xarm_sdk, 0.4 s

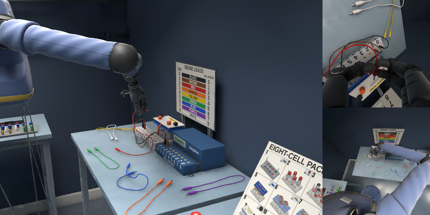R 748 -85 185, 35 36 -87, 47 74 49, 2, tips 0 -14 159, 15 10 160, -15 11 161. Base. Camera 88 -1854 690, 39 89 -25, 91 -41 -2
arm.set_servo_cartesian([748.4, -85.2, 184.6, 150.5, 5.3, 144.7])
arm.set_gripper_position(14)
arm.move_thumb(0.0, -14.2, 159.2)
arm.move_index(15.2, 10.1, 160.3)
arm.move_middle(-15.2, 11.4, 160.9)
base.move(0.0, 0.0, 0.0)

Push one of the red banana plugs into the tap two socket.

arm.set_servo_cartesian([768.7, -78.1, 191.5, 134.8, -19.3, 116.8])
arm.set_gripper_position(0)
arm.move_thumb(0.0, 0.1, 150.6)
arm.move_index(15.2, -0.9, 154.8)
arm.move_middle(-15.2, -1.5, 154.2)
base.move(-0.1, 0.0, 0.0)
